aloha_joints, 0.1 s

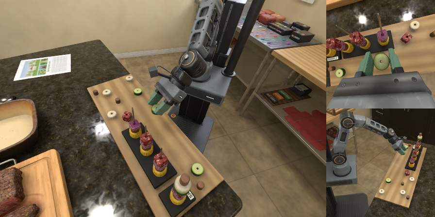R joints -7 13 111 -59 31 -96, 574 -24 150, 60 -38 -70, -53 -85 0, 39. Torso joints 495. Base. Camera 908 151 552, -62 -27 -74, -45 89 5
[-0.117, 0.222, 1.945, -1.027, 0.546, -1.681, 0.42, 0.495, 0.000, 0.000, 0.000]

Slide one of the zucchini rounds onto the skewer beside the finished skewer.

[-0.188, 0.309, 1.756, -0.915, 0.643, -1.776, 0.39, 0.495, 0.000, 0.000, 0.000]
